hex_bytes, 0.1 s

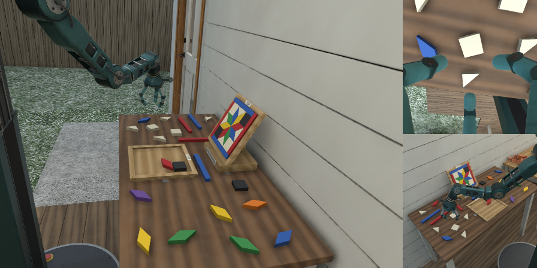R -206 464 1351, 0 100 0, -9 -1 -100, 67, tips 0 -41 149, 36 21 149, -36 21 149. Base. Camera 1431, 4 42 91, 100 -9 0

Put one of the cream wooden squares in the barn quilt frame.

8017FF8748008008008C6800800800800800800800800800800800800
